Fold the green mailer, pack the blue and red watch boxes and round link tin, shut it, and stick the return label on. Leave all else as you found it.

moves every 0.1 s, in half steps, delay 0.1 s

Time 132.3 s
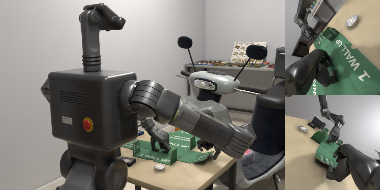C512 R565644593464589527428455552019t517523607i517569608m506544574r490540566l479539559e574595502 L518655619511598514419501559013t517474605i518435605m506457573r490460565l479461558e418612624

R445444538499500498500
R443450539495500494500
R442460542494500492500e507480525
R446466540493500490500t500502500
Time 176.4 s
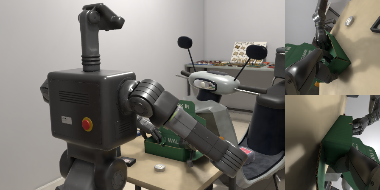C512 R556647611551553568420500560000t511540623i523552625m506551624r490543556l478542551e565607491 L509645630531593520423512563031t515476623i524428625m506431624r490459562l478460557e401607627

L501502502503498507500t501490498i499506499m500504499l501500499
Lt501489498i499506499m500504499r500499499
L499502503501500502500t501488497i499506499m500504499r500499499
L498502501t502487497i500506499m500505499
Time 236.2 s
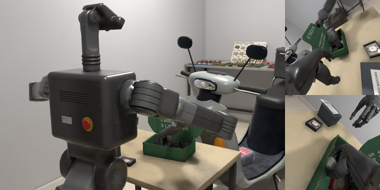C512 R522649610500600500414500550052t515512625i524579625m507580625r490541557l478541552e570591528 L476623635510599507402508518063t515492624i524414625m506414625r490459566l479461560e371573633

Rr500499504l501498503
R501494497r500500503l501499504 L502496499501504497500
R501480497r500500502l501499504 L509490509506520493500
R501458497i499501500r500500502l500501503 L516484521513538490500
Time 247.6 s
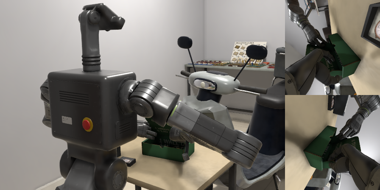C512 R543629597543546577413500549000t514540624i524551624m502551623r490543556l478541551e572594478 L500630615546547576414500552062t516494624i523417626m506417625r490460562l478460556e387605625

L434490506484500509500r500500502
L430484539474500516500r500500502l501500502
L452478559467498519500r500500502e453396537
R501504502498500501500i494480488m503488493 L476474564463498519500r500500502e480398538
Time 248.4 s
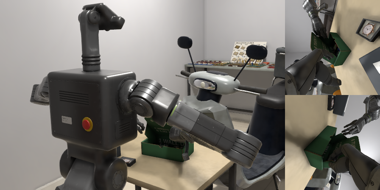C512 R543629598543546577413500549000t515540624i524551624m508552623r490543556l478541551e572594478 L484623631530581550413501549080t515501625i523406625m506406625r490460566l479461559e376573636

L549470550455498523500e570486534
L563470546450498525500e596510531
L582474539444498528500e626516530
L600478511451498523500
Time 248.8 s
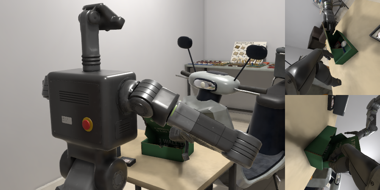C512 R543629598543546577413500549000t514540624i524551624m508552623r490543556l478541551e572594478 L498617641511598515412503547080t515501625i523406625m506406625r490460566l479461559e396573643

R504504500 L606490478471498513500
L613500444487498506500
Rt505535481 L623504419493498503500e625502489
L595504430496498502500
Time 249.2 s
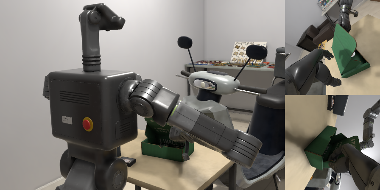C512 R543629598543547577413499549000t515540624i524551624m508552623r490543556l478541551e572594478 L519616633504600500411504546080t515501625i523406625m506406625r490460566l479461559e424574643

L543502465
hold
L496498502
hold
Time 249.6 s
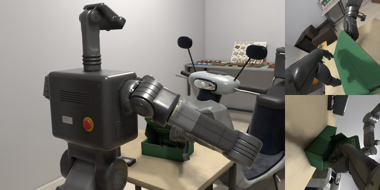C512 R543629598543547577413499549000t515540624i524551624m508552623r490543556l478541551e572594478 L528617626503600499411503546080t515501625i523406625m506406625r490460566l479461559e429574642

hold
hold
Rt506535481m496486492 L496500502
hold
L496498502
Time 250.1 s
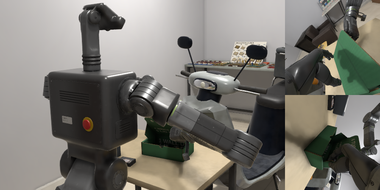C512 R543629598543547577413499549000t515540624i524551624m508552623r490543556l478541551e572594478 L528617626503600499411503546080t515501625i523406625m506406625r490460566l479461559e429574642

hold
hold
L495500498
L483510486
L470520474500498500500
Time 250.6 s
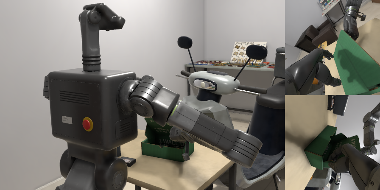C512 R543629598543547577413499549000t515540624i524551624m508552623r490543556l478541551e572593478 L528617626503600499411504546080t515501625i523406625m506406625r490460566l479461559e428575642

L474518477
L486510489
L496504495
Rt507535481
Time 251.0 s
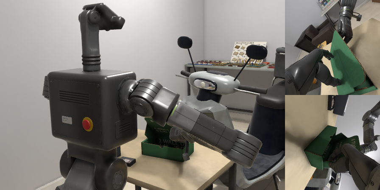C512 R543629598543547577413499549000t515540624i524551624m508552623r490543556l478541551e572593478 L524621622504600499411504545080t515501625i523406625m506406625r490460566l479461559e425576642

Lt501499500
hold
Rt505527487i495484492m497488493
R500502500t502510497i498495498m499496498 Li501499500
Rt500499500i500501500m500501500
R499502498t500499500i500501500
Rt500499500i500502500m500502500
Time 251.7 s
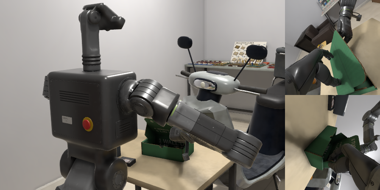C512 R543630597543547577413500549000t515538624i524552624m508553623r490543556l478541551e572594478 L524621622503600499411504545080t515501624i524406625m506406625r490460566l479461559e425576642

R498500496t500499500i500502500m500502500
Rt500495500i500506500m500506501r500499501l500499501 Lt501499500
R497498495t500494499i500507500m499507501r500499502l500499503
R496498491t500495500i500506501r500498506l500498506 Li501500500
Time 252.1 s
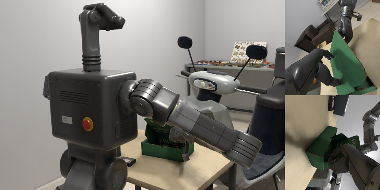C512 R543630597543547577413500549007t515535624i524556624m508557624r490543556l478541551e572594478 L524621622503600499411504545080t515501624i524405625m506406625r490460566l479461559e425576642

R491498484t500498500i500504501m499503501r500499504l501499505
R485498476m499502501r500499506
R482496460r500499505l501500502
R489498448r500498503 L497500497
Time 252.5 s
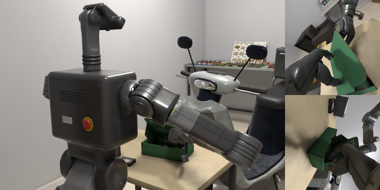C512 R540630592543547577413500549016t515531624i524562625m507562625r490541564l479540557e570593473 L524621622503600499411504545079t515500624i524406625m506406625r490460566l479461559e425576642

R522496443496500502500r500500502l500500502 L496506495
R555494448489502505500r500500501l500500502 L494516492t501500500
R561488470481518511500 L493526490i500501500
R548484494473534517500 L491534491t501500500
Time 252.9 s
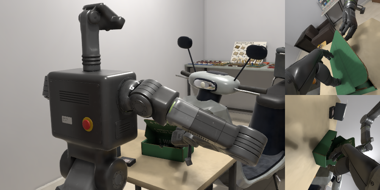C512 R548629582544552573414500551016t515531624i524562625m506562625r490540566l478539559e572581465 L523622621503600499411504545080t515501624i524406625m506406625r490460566l479461559e424578642

R528484507467540519500 L492538493i499500500
R517484508464542519500 L494538496
R508486507466542518500 L495536498
R503486507467542519500 L496534502
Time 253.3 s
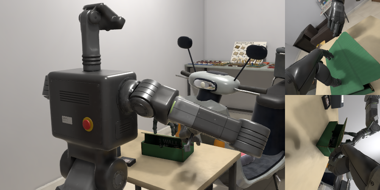C512 R554627581552573544432504573016t515531624i524562625m506562625r490540566l478539559e575584473 L522629619503600499411503545080t516501624i523406625m506406625r490460566l479461559e424581641

R494488505469542523500 L499528503
R481488502472544526500 L499524503t498499500e499506498
R462492498476542529500 L499516503
R446494496476542529500e497526576 L497512503t497498501
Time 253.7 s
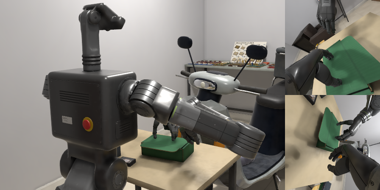C512 R550626580543590508459512590016t515531624i524562625m506562625r490540566l478539559e575591488 L523634619503600499411503545081t518502624i523406625m506406625r490460566l479461559e424582641

R436494499476542529500 Lt496497501
R432494500477542531500 Lt496497501
R431500503483534525500 Lt495496500
R426508507489526520500
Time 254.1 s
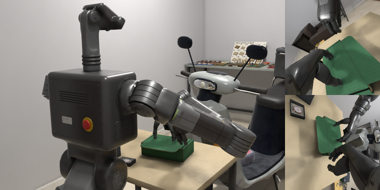C512 R537625579524596485481520596016t515531624i524562625m506562625r490540566l478539559e573597504 L523634619502600499411502545081t518502625i523406625m506406625r490460566l479461559e424582641

R422516512493522519500 Lt494496500
R417524516493520519500
R412530523493520519500 Lt494496500
R414530524494520516500 L498512505t493496500
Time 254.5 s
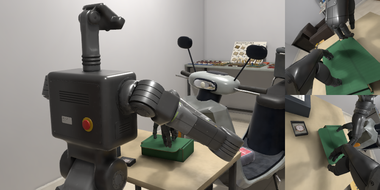C512 R519630581508597477493524597016t515531624i524562625m506562625r490540566l478539559e564606516 L522634619502600499411502545081t517502624i523406625m506406625r490460566l479461559e424582641

R446520516496512511500
R481506507 Lt493495500
R500500500 Lt492496500
Lt492496500
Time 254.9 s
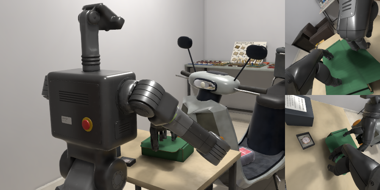C512 R510633584500597474499526597016t515531624i524562625m506562625r490540566l478539559e560610520 L522634619502600499411502545080t517501624i523406625m506406625r490460566l479461559e424582641

Lt492495500
L498512505t492495500
R502500504
Lt491495500
R502500504 Lt491494500
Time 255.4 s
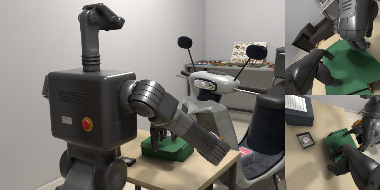C512 R510633584500597474499526597016t515531624i524562625m506562625r490540566l478539559e560610519 L522634619502600499410502544081t516501624i523406625m506406625r490460566l479461559e424582641

hold
hold
hold
R498520496t500505500i499495500m500496500 L500514504
R497540493 L499514503
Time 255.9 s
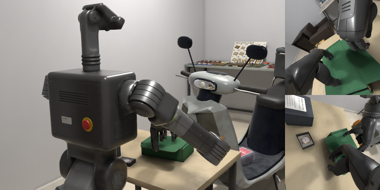C512 R510634584500597475499525597015t515531624i524562625m506562625r490540566l478539559e560610519 L522634619502600499410502544080t515501624i523406625m506406625r490460566l479461559e424582641

R498546496t500505500i500495500m500496501
R503540503t500504500i500495500m500497501
R507538510t500504500i500495500m500497501
R511534515t500504500i500495500m500498501 Lt494493501
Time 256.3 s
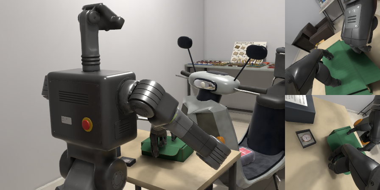C512 R510642584500597475499525597001t515537624i524555626m506552624r490540566l478539559e559612515 L522634619502600500410502544081t514501624i523406625m506406625r490460566l479461559e424582641

R513528518t500505500i500496500m500499502
R511524515500502500500t500503499i500498499m500502501
R499514494506502499500t501517494i498491497m500495498r500500498l500500499
R487500471515502500500t501511496i499495498m500498499r500500497l501500497 Lt497493500
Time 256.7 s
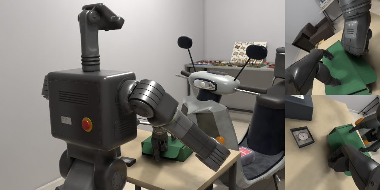C512 R511646586500597477499523597000t515541624i524550625m506548624r490540566l478539559e558613513 L522634619502600500410502544081t512501625i523406625m506406625r490460566l479461559e425582641

R480482461521500502500t500505499i499498500m500500501r500500497 L497506503
R479462464522500501500r500500497 L498494505t498493500
R486436474512498503500t500504499i499498499r500500497l500500498 L511480524
R493416485500496504500t500503499i500498499r500501498l500501499 L526472543497500493500t502498500
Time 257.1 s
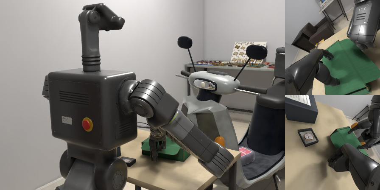C512 R507641579500600490499510600000t515541625i524550626m506550625r490540562l479539556e560614505 L522633620502600499411502545075t510496625i523406625m506406625r490460566l479461559e424581641

R500412500494496505500r500501500e519470555 L548486566487498477500t502501500
R504420509493498503500t500504498l500500501e515468561 L563510579481494463500t504504500
R504450509i499498499 L544542563487494471500t503505500
R500480504m500499499 L519556533
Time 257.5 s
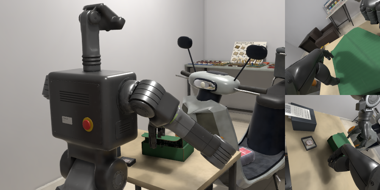C512 R508624580497599487497512599000t515541624i524550625m506549625r490541562l479540556e563608515 L534632634519598490412522541076t513497625i523406625m506406625r490460566l479461559e429588637

Rt500505499 L506540508t501503500
Rr500500499l501500499
L499498498t501501500
hold
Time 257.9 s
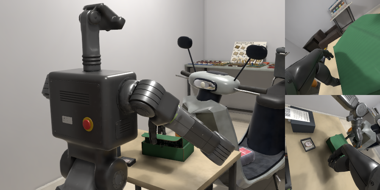C512 R508623580497599487497513599000t515542624i524550625m506550625r490541561l479540556e563608516 L535639636522597490412524541080t514501625i523406625m506406625r490460566l479461559e430591636

hold
hold
R498498496
hold
hold
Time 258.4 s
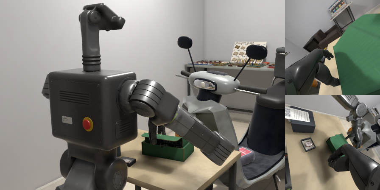C512 R507623580497599487497513599000t515542624i524551625m506550625r490541561l479540555e563608516 L535639636522597490412524541080t515501625i523406625m506406625r490460566l479461559e430591636

hold
R508512512512498501500 L497508499500498500500
R517522523524498500500 L497514497
R515520519523500498500 L496512491500498500500
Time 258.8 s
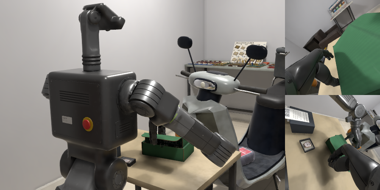C512 R509626583497600495496505600000t515542624i524551625m506550625r490541561l479540555e563609510 L535641636522597490411524540080t515501625i523406625m506406625r490460566l479461559e430592635

R508510514516502497500 L495502489
R507508515512502497500
R508508518511502495500
R509508520507502497500
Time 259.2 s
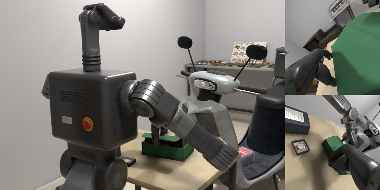C512 R511628586499600505497495600000t516541625i524551625m506547624r490541561l479540555e563610506 L534642635522597491411524540080t513501624i523406625m506406625r490460566l479461559e429593635

R511506519 Li501500500
R512508521502502499500 Lt504500500
R513508523t500505498m500503501 Li502500500
R514508525t500504498 Lt505500500
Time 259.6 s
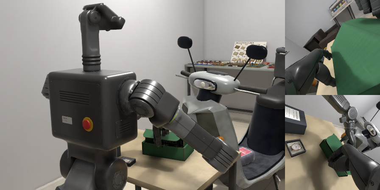C512 R513630590500600507498493600000t516541625i524550625m506547624r490541561l479540555e562611506 L534642636522597490411524539080t513501624i522406625m506406625r490460566l479461559e429593635

R514506525
R511504519503500501500t500505498 Lt505500500i503500500
R507504515501500502500
R507510515496502500500 Lt504500500
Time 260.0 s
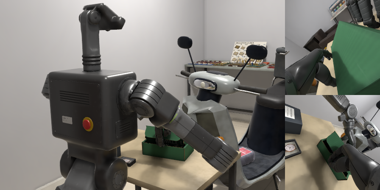C512 R516632594500600507498493600000t516541624i524550625m506548624r490541561l479540555e562611507 L534642635522597490411524539079t515501624i524406625m506406625r490460566l479461559e429593635

R508514516491502500500
R506516513487500500500 Li501499500
R503514507485500500500t500504499
R502508504489500501500
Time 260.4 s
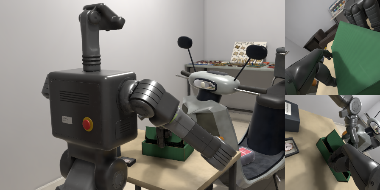C512 R517635596500600500498500600000t516541624i524550625m506548624r490541561l479540555e562610511 L534642635522597490411524539079t516500624i524406625m506406625r490460566l479461559e429593635

hold
hold
Lt502501500
L500496496501500502500t502503500i500497500m500498500
L500482496507500515500t502504500i500496500m500497500
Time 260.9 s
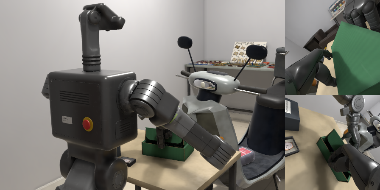C512 R517635596500600498498502600000t516541624i524550625m506548624r490541561l479540555e562610512 L534642635522597490411524539080t516501624i524406625m506405625r490460566l479461559e429592635

L501468497513498529500t502504500i500495500
L500464496513498527500t502503500
L497468488508498518500e517456512
L487470473504500509500t501501500
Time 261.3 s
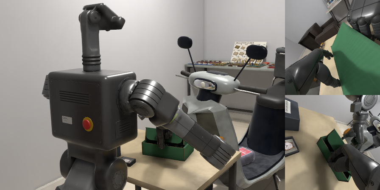C512 R517635596500600498498502600000t516541624i524550625m506549624r490541561l479540555e562610512 L534637635506600498408507540088t515505624i523401626m506403625r490460566l479461559e434583638

L479466459
L473466451t504500501i501501500
L471466452t505499501i501502500
L474468453i501503500
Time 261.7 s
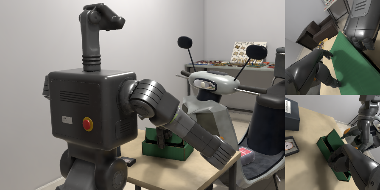C512 R517635596500600498498502600000t516541624i524550625m506549624r490541561l479540555e562610512 L530629627504600499408504540089t513506624i524401625m506403625r490460566l479461559e429579641

L478474457t503495501i500502500m500502500
L486490474t502489502i500504501m500505500r500500498l500500498
R500500500 L492504488t502483501i500506501m500508500r500500497
R499506498496498500500 L497514493t503487501m500505500l501500497
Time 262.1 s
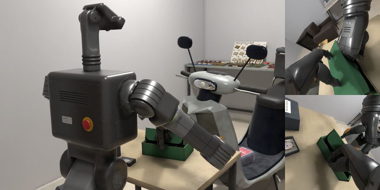C512 R517636596500600498498502600000t516541624i524550625m506548624r490541561l479540555e562610512 L526625621504600499408504540083t512502625i523403626m506406625r490460565l479461558e426578642

R501514497491496500500 L496520491t503492500i500504500m500501500r500500497
R500520496491496500500 L495520489t503500500i500501500m500497500r500500497l501499498
R497520495 L492520488t503503500i501499500m500496500l500500498
R495514494496500500500 L493520490t504504500r500499497l500500498
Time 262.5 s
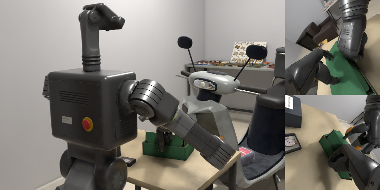C512 R517640595500600493496507600000t516541624i524550625m506549624r490541561l479540555e561611511 L526628620504600499408504540072t511495625i522407626m506408625r490460561l479460555e426579641

R494508492 L494518492t505505500i501498500m500497500r500499499l500500499
Lt505506500r500499500l500500501
Lt505509499i500497499m500497500r500500504l500501503
Rm500499500 L497502497t504509499
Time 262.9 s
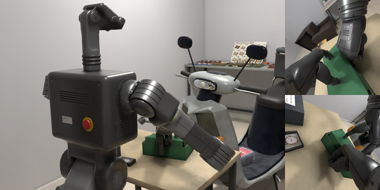C512 R516642593500600492496508600000t516542624i524550625m506550625r490541561l479540555e561611511 L525630619503600499408503540079t513499625i523405626m506404625r490459560l479460555e426580641

Lt504508499
Lr500500502l500500502
Lr500500502
R494496492t500502499i499500500m500501500 L498508501500496500500e498498501
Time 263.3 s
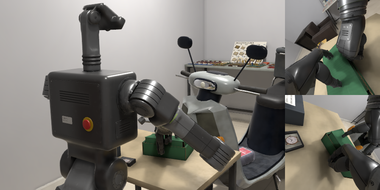C512 R516641593500600491496509600000t516542624i524550625m506549625r490541561l479540555e561611511 L525630619503600499408503540089t515506624i524402625m506403625r490459564l478461558e426580641

R488492479t500494500i501507501m500509501r500500502l500500502 L498520501500492500500t502500500l501500501e497504499
R494484472500490500500t500485500i500511500m500517501r500499503l500499503 L497526499499492498500r500500501e495510498
R511474477500476500500t500483500i501513499m500517500r500498503 L497524497t501499500
R534462482500464500500i500513500m500512500r500500502l500500502 L497518497t502498500
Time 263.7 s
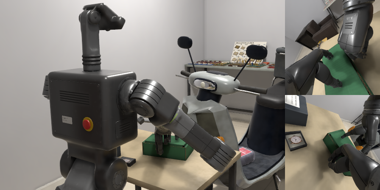C512 R515639589501600492491508599011t516533624i524558625m506561626r490540563l479539557e564609508 L525634619503600499407503536089t515507624i524402625m506403625r490459566l479461559e425581641

R554452484499458498500t499494500i500509500r500500502l500500502 L499512498
R565452488499458498500 L497512499t502497501
R566456494500456500500 L497514499t502495501
R548470500500466500500
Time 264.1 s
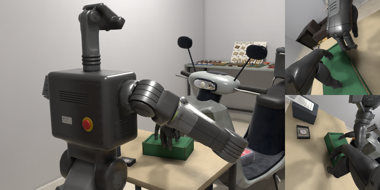C512 R527630587504600492462509592030t515524624i524569625m506569625r490540565l479539559e573597502 L525635618503600499407503536090t515508623i524402625m506403625r490459566l479461559e426582641

R523484503500484500500 Lt502494502
Lt502493502m500499501
L496516502t502492502
Lt502491502
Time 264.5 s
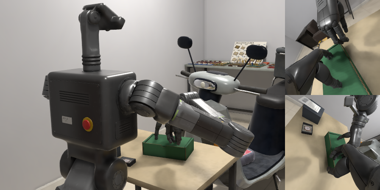C512 R532627587505600493451509587030t515524624i524569625m506569625r490540566l479539560e574595502 L525635618503600499407503536090t515508624i524402625m506403625r490459566l479461559e426582641

hold
L497516499t502490502m500499501e495520494
Le493540485
Lt502489501m500499501e494556478
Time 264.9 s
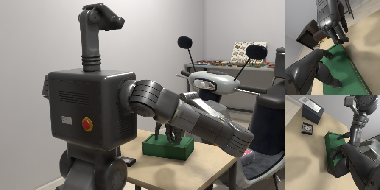C512 R532627587505600493452509587030t515524624i524569625m506569625r490540566l479539560e574595502 L525635618503600500407503536089t515507624i524402625m506403625r490459566l479461559e425584640

Le495560476
Lt502488501e498560472
Le501560469
R509498505500490500500 L497508499t501489501i500507500m500504500e501546473
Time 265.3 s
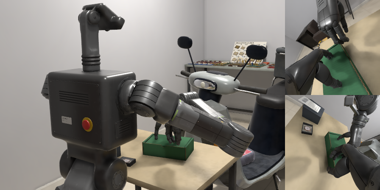C512 R532627587505600493452509587030t515524624i524569625m506569625r490540566l479539560e574595502 L525635619503600499407503536089t515506624i524402625m506402625r490459566l479461559e425595635

R526496514500474500500 L497492499t500486501i500512501m500510500e499522489
R542494525499464498500 L481470507498498496500t500485501i500514501m500511500
R547494531499460498500 L447442520498492492500t500487500i500513500m500512500
R546492538499456498500 L409438518497486484500t500489500i500510500m500512500
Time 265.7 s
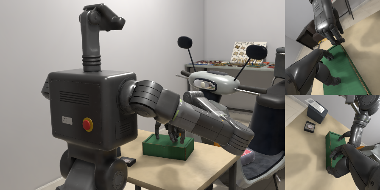C512 R540627592507600494433510574030t515524624i524569625m506569625r490540566l479539560e575593506 L520629620505600499406505534060t515490625i524417626m506413626r490459566l479461559e420596635

R547494545500456500500 L385460500495478476500t500490500i500511500m500512500
R552496551501458497500 L370480480493472470500t500490500i500512500m500512500
R555498556501458497500 L360488463492472468500t500491500i500506500m500513500
R544498548501466497500 L358492455492474468500t500492500i500506500m500506500
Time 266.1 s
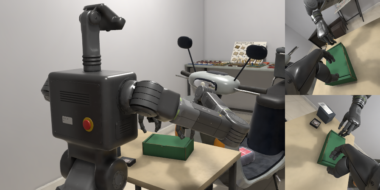C512 R550626601509599496415510553030t515524624i524569625m506569625r490540566l479539560e573590520 L499623619523597498404523518036t515480625i524429626m506426626r490459566l479461559e383596630

R522498525500482500500 L363492455488480468500t500497500m500505500
L373492459485486467500t500498499i500502499m500502499
L395492467489492467500t501485496i499509498m500509497r500500498l500500499
L411494475492496468500t500499500i500501500m500501500r499500500l500500501
